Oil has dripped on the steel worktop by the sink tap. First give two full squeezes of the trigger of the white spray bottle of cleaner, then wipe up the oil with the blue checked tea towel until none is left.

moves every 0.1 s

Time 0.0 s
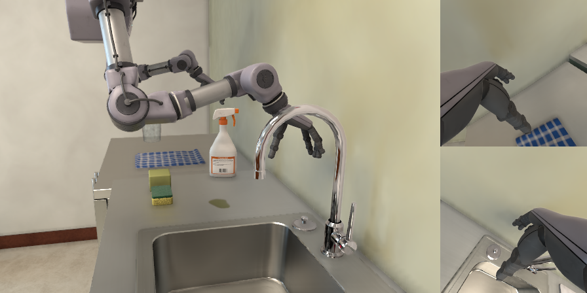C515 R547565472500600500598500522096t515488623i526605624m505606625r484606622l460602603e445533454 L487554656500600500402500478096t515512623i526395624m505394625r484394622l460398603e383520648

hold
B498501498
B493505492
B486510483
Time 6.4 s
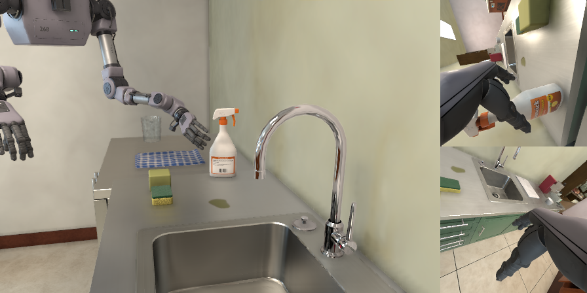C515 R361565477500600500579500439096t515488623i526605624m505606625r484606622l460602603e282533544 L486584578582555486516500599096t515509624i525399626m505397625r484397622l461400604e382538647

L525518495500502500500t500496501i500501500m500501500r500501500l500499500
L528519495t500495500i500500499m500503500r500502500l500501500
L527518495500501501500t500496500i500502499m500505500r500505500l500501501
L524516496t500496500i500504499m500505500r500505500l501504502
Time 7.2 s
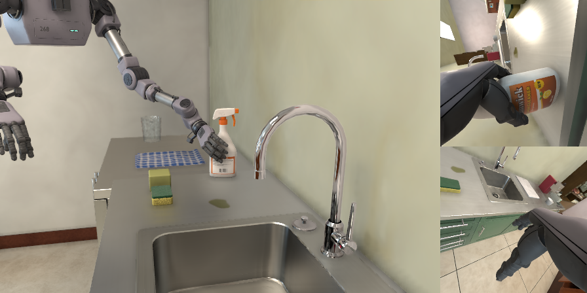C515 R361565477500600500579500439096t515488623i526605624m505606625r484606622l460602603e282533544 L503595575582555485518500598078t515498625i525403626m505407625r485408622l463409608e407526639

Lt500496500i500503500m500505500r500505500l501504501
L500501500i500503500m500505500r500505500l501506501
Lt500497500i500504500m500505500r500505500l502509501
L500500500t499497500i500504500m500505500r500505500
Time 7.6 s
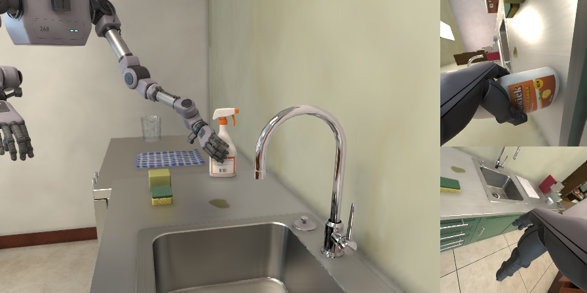C515 R361565477500600500579500439096t515488623i526605624m505606625r484606622l460602603e282533544 L503596575582556485518500598070t516495625i525408626m505412625r486413622l464416609e408525639

Lt499497500i500503500m500505500r500505500l501506500
Lt500497500i500504500m500505500r500505500l501505500
Lt500497500m500505500r500505500l501505500
Lt500497500i500504500m500505500r500505500l501506500
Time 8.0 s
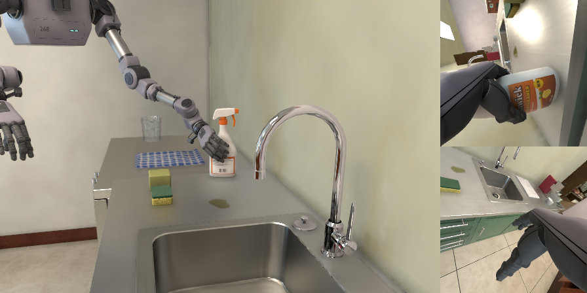C515 R361565477500600500579500439096t515488623i526605624m505606625r484606622l460602603e282533544 L503596575582556485518500598060t515491625i524413626m505419625r486420622l466424609e408525639

Rm500493500r500499500 Lt500496500i500504500m500505500r500505500l501505500
Rm500467494r502480500l502492504 Lt500501500i500504500m500505500r500505500l501505500
Rm500445473r504448487l508464505 Li500504500m500505500r500505500l501505500
Ri500499500m500449457r505438457l512440485 Li500505500m500500499r500502500l501505500
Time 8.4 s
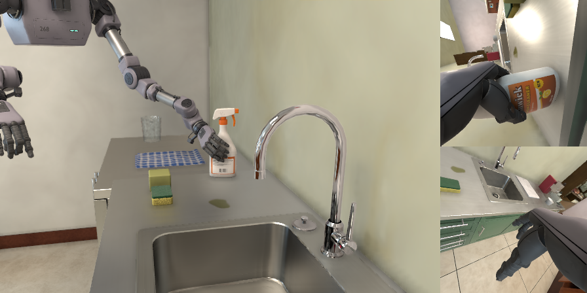C515 R361565477500600500579500439080t515488623i526605624m505560609r487567616l466578610e282533544 L503596575582556485518500598056t515492625i524418626m505424626r487425622l467430609e408525639

Rm500472461r503458448l510447458 Li500505500m500499500r500499500l501505500
Rm500491478l505473455 Li500505500l501505500
Rm500497491r500499484 Li500505500l500499500
Rm500500494r500500494l500501490 Lt500496500i500502500m500501500r500501500l499495500
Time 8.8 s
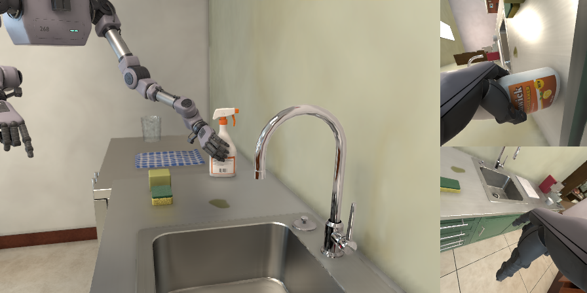C515 R361565477500600500579500439071t515488623i526604624m505543577r489540568l473537563e282533544 L503596575582556485518500598056t515493625i523423626m505422625r487424622l468432609e408525639

Rl500501496 Lt501483499i500506499m500504499r500502500
Rl500501497 Lt502471496i499513497m500507498r500504499
Lt502466493i499518496m500508498r500505499
Lm500508498l500501500
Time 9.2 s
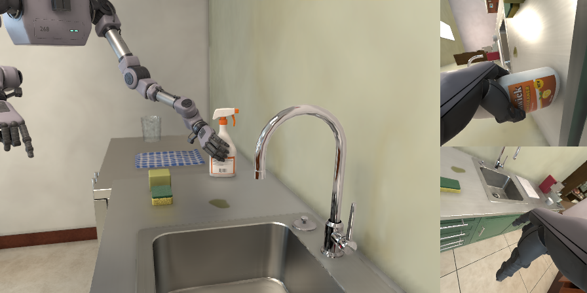C515 R361565477500600500579500439071t515488623i526604624m505544574r489540566l473538560e282533544 L503596575582556485518500598051t515489625i523423625m505424625r487425621l467428609e408525639

Lt503465492i498521495m500511497l500502500
Lm500511498
Ll500502500
Li498521496l500502500
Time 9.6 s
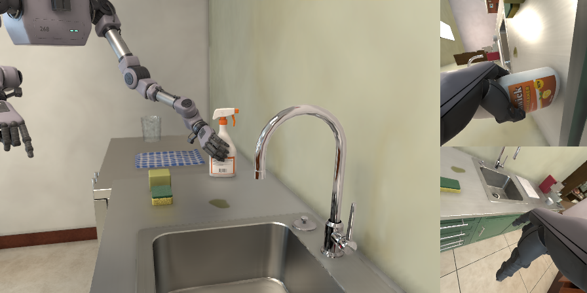C515 R361565477500600500579500439071t515488623i526604624m505544574r489540566l473538559e282533544 L503596575582556485518500598050t515489625i523423625m505424625r487426621l467430609e408525639

hold
L500498500
Rt500501500 L500495500
R501500500 L500488500
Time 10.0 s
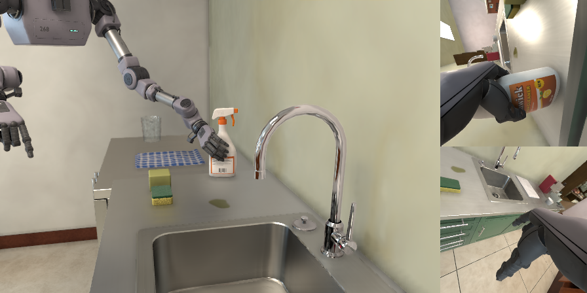C515 R361565477500600500579500439071t515489623i526604624m505544574r489540566l473538559e282533544 L503595575581556485518500598050t516489625i523423626m505424625r487426621l467431609e407526639

R502501500501501499500 L499479499
R507504500504503499500 L497470499
R511507500507505498500t500502501i500497501 L493461499
R518509500510507496500t500501501i500499501 L490460498500501501500
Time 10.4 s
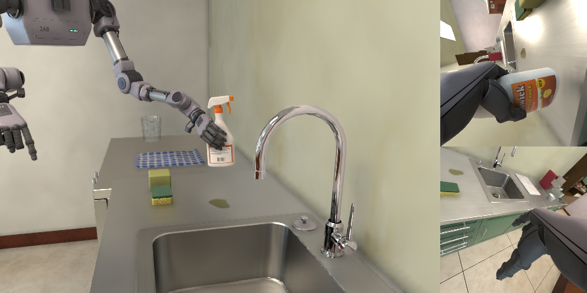C515 R364567477503600508576503435069t515489623i526603625m505544574r489540566l473538559e285533544 L500582575581556485518500598050t516489625i523423626m505425625r487426621l467431609e400531642

R523511501512509495500t500502501i500498501 L487464496501502504500
R527511503514510495500t500501500 L485475493502503507500
R529511505515510495500 L483483489503505509500t500466492
R530510506515510495500 L480491487504507511500
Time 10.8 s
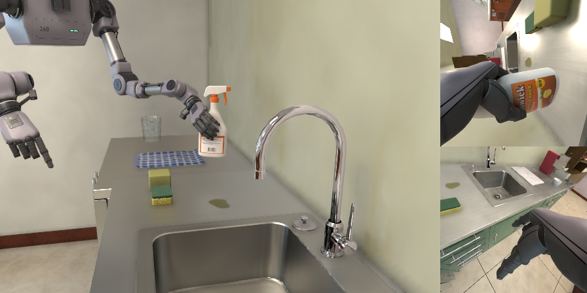C515 R375571479511596525567511427068t515490624i526602626m505544574r489540566l473538559e297534543 L493574572575564483523499597050t516489625i523423626m505425625r487426621l467431609e395533642

R533509508516510496500t500501501i500499500 L478493486504508513500
R535507510516509496500t500505502i500497501r500500499 L478495488504508513500
R536505511516508496500t500501500i500500499r500501500 L477495488504508513500
R538503514516508496500t500501500i500498500 L474495489505509514500
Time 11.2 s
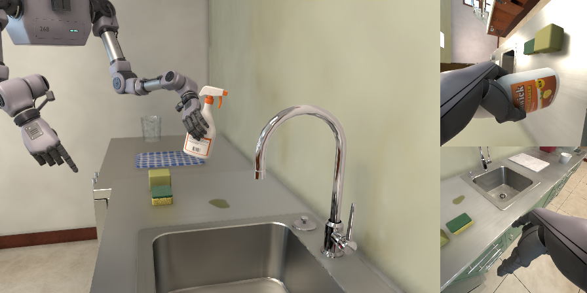C515 R392574485523585548557528423063t515494625i525599626m505544574r489540566l473538559e311533542 L481573566557580480536498593050t516489625i523423626m505424625r487426621l467431609e396531638

R538501515516508497500t500505501i500494501m500500499r500500499l500500499 L475494490505509513500
R540499518517507497500t499500500i500502499m500499500r500499500l500499500 L474495491505509513500
R542497520518507498500t500503501i501505499 L473496492505509513500
R542495522517506498500t500508501i500501500m500500498r500500499l500500499 L474495494505509513500
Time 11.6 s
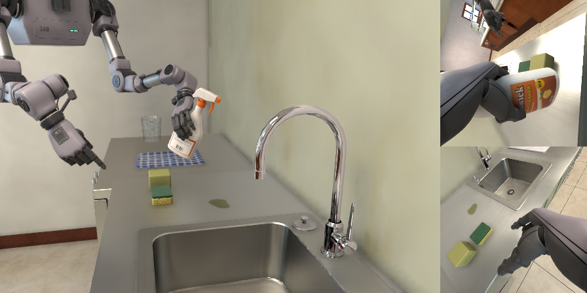C515 R410573494532569565550546427059t515496625i525596627m505543574r489539566l473537559e325529542 L469572563538590481548499588050t515489625i523423626m505424625r487426621l467431609e396529634

R543492524517505499500t500499499i500505498m500501500r500501500l500501500 L475496496505509513500
R542490526518505500500t499500500i500502500 L474497497505510512500
R541488528517505500500t500506501i500494501m500500499r500500498l500500499 L474497498505510512500
R541486531517504501500t500496499i500504498m500500501r500500501l500500501 L474497499506510512500
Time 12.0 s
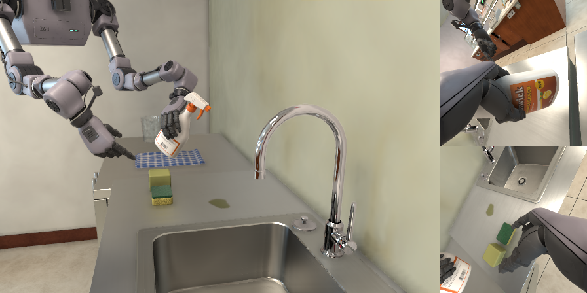C515 R428568507538549579545564438053t515501626i525594628m505544573r489540565l473538558e339522543 L456572563518597484560502580050t515489625i523423626m505424625r487426622l467431609e398527630

R540484532517503501500t501500500i500503500r500500501 L475498500506510512500
R538481532516502502500t500505501i500497501m500500499r500500499l500500499 L476497501506511511500
R536481534515501503500t500496499i500502499m500500501r500500501l500499500 L476497503506511511500
R532481533514501503500i500502499r500500501 L479497504505510510500
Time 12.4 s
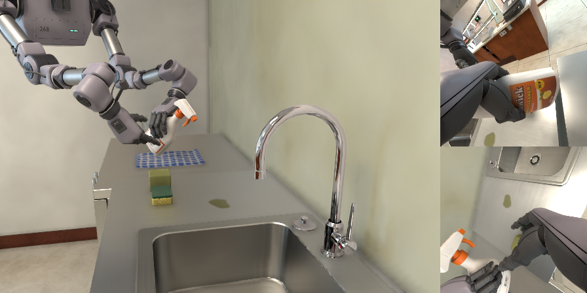C515 R443560519539532586542577452054t515501626i525595627m505544573r489540565l473538559e352513544 L446572564502600491570505571050t514489625i523423626m505424625r487426622l467431609e399524626

R526484527512500503500m500500501r500500501l500500501 L484497503504508508500
R518488519508500502500 L488498502504506506500
R511492511504500501500 L494497501502504503500
R504497506502500501500 L497497501
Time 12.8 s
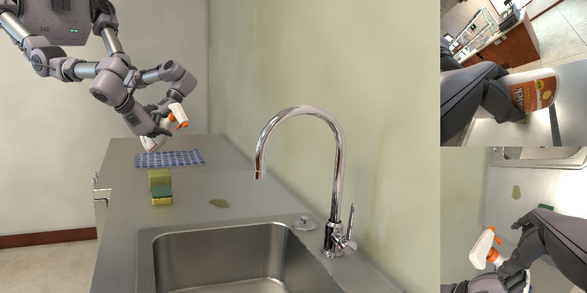C515 R451555529538522590539584463061t515493624i525595627m505544574r489540566l473538559e359507545 L440572565493600496577508564050t514489625i523423626m505425625r487426622l467431609e399523624

hold
R500500499
hold
hold
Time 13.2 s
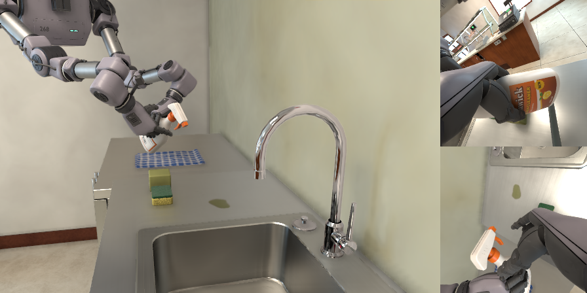C515 R451555529538522590539585463061t515493624i525595627m505544574r489540566l473538559e359506545 L440572565493600496577508564050t514489625i523423626m505425625r487426622l467431609e399523624

hold
hold
R501499499 L502497499
hold
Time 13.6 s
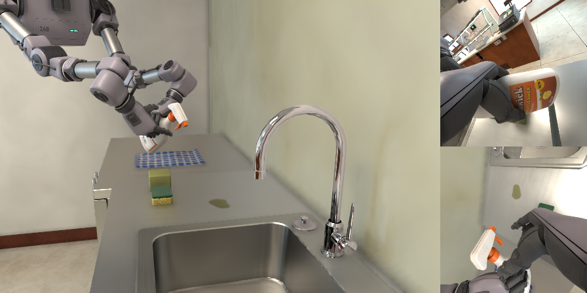C515 R451554529538522590539585463061t515493624i525595627m505544574r489540566l473538559e359506545 L440572565493600496576508564050t514489625i523423626m505425625r487426622l467431609e399523624

L501497499500500500500
L501498500
hold
R501500501t500501500
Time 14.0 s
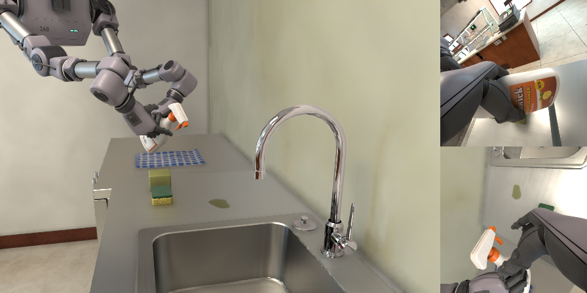C515 R451554529538522590539584463061t515493624i525595627m505544574r489540566l473538559e359506545 L441572565493600496576508564050t514489625i523423626m505425625r487426622l467431609e400523624

R503501505i500503498
R505501510500500499500t500503500i500503498
R507501516499499498500i500503498
R508502520t500504500i500504498 Lt504465492l500501500
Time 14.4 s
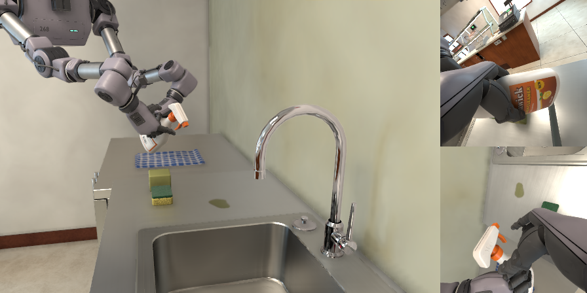C515 R454555534537522590541583463057t515497624i525594628m505544574r489540566l473538559e360507548 L441572565492600496576508564050t514489625i523423626m505425625r487426622l467431609e400523624

R509503522499500499500
R509503519499500499500t500505501
R508503517t500515501i499493501m500500497r500500498l500500498
R505503512t500499500i501506498m500499500r500499500l500500501
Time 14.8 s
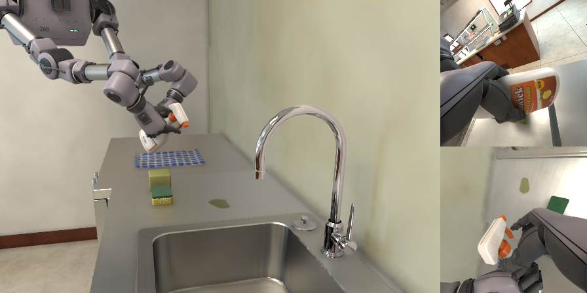C515 R457556542537522590541583462045t515506625i524589629m505544573r489540565l473538559e361509554 L441572565493600496576508564050t515489625i523423626m505425625r487426622l467431609e400523624

R503502507i501507497m500500501r500500501l500500501
R502501503t500492499i501510497r500500501l500500501
Ri501506498
hold
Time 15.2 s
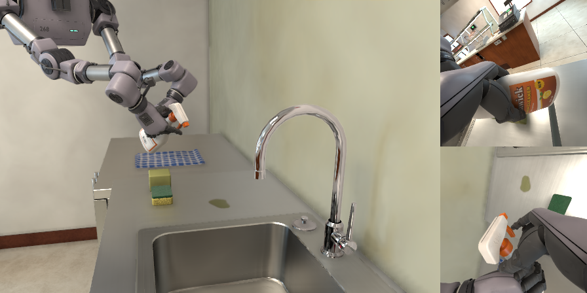C515 R457557544538522590541583462055t515499624i525594628m505544574r489540566l473538560e361509555 L441572565493600496576508564050t515489625i523423626m505425625r487426622l467431609e400523624

Rt500501500
Rt500505500i501509498
hold
Rt500505500
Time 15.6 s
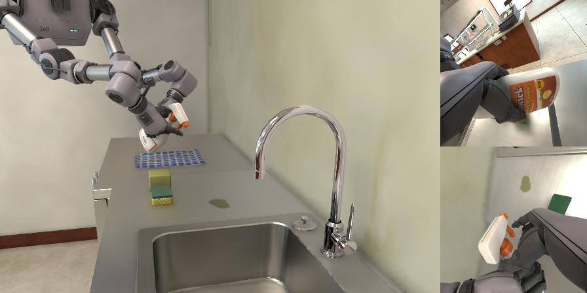C515 R457557544538522590541583462054t515503624i525600626m505544575r489540566l473538560e361509555 L441572565492600496576508564050t515489625i523423626m505425625r487426622l467431609e400523624

Rt500505500
Rt500505500
Rt500504500
Rt500504500
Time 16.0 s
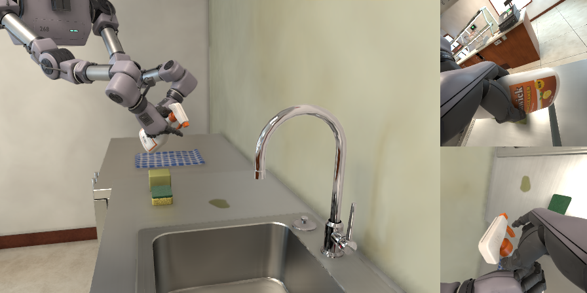C515 R457557544538522590541583462050t515508624i525601626m505544575r489540566l473538560e361509555 L441572565493600496576508564050t515489625i523423626m505425625r487426622l467431609e400523624

Rt500504500
Rt500504500
Rt500503500
Rt500503500
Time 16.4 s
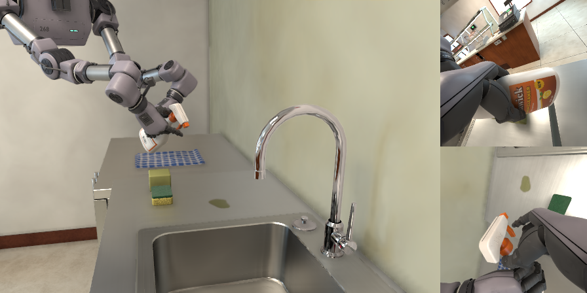C515 R457557544538522590541583462046t515512624i525601626m505544575r489540566l473538560e361509555 L441572565492600496576508564050t515489625i523423626m505425625r487426622l467431609e400523624

hold
Rt500502500
Rt500502500
hold
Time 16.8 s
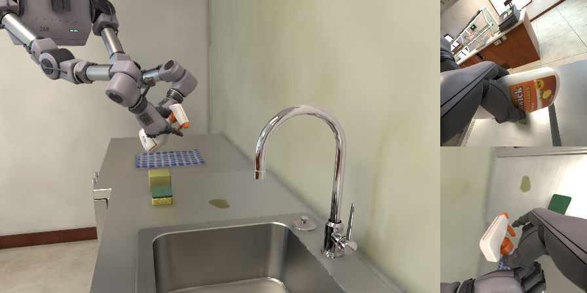C515 R457557544538522590541583462044t515514624i525601626m505544575r489540566l473538560e361509555 L441572565492600496576508564050t515489625i523423626m505425625r487426622l467431609e400523624

hold
hold
hold
hold
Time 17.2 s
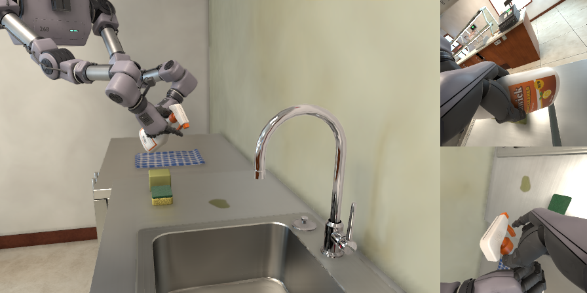C515 R457557544538522590541583462044t515514624i525601626m505544575r489540566l473538560e361509555 L441572565492600497576508564050t515489625i523423626m505425625r487426622l467431609e400523624

Rt500504500i500494502m500500499r500500499l500500499
Rt501516497i499482503m500500497r500500497l500500498
Rt502527494i498470503l500500497
Rt502528493i498472501m500500497r500500497
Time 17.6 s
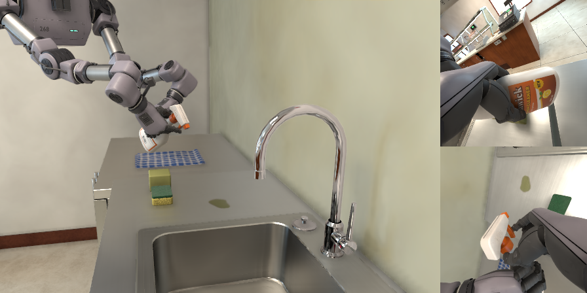C515 R457557544538522590541583462031t515519624i524585629m505544572r489540563l473538557e361509555 L441572565492600497576508564050t515489625i523423626m505425625r487426622l467431609e400523624

Rt502530492i498476499m500500497r500500497l500500498
Rt503530491i499483498m500500497l500500498
Rt503531490m500500497r500500497l500500498 L500497500
Rt503531490i499483496m500500497l500500498
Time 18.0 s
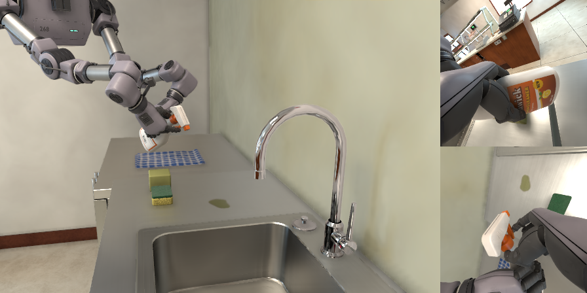C515 R457557544537522590541583463025t515524623i524583629m505544568r489540560l473538555e361509555 L441572565492600496576508564050t515489625i523423626m505425625r487426622l467431609e400523624

Ri499479496m500500497r500501497l500501498
Rt502520495i499483498
Rt501505499i500495501m500500501r500500501l500500501
Rt501498500i500502501m500500502
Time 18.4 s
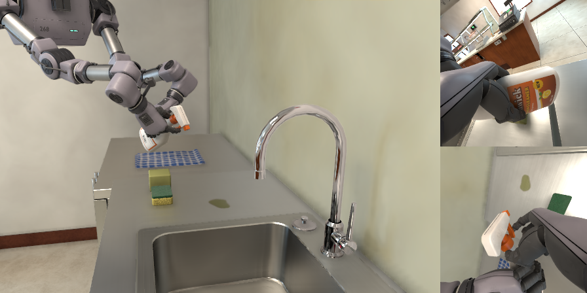C515 R457557544537522590541583463028t514522623i524586628m505544567r488541559l473538554e361509555 L441572565492600496576508564050t515489625i523424626m505425625r487426622l467431609e400522624

Rt501499500i500500501
R501499500t502502500i500497501
Rt503503500
Rt503502500i500497501
